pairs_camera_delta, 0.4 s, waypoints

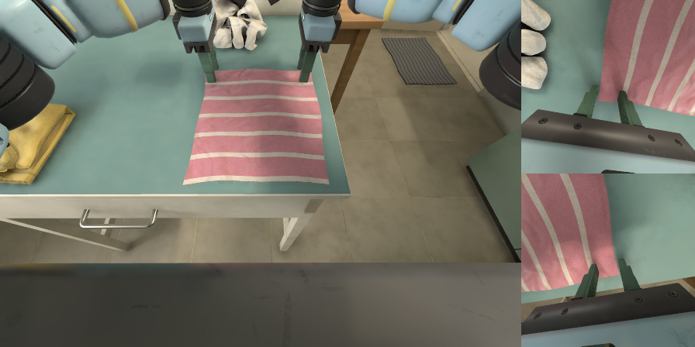R 99 -239 489, -6 50 86, 1 -87 50, 36. L -112 -239 489, 5 49 87, -1 87 -49, 37. Base. Head 0 62. Camera 1132, 0 -47 -88

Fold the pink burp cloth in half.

R: position x=+1 y=+3 z=+1 rotation rx=-0.1 ry=+0.0 rz=+0.0 grip=-5 | L: position x=+0 y=+3 z=+1 grip=-5 | base forward=+0 left=+0 turn_left=+0.0
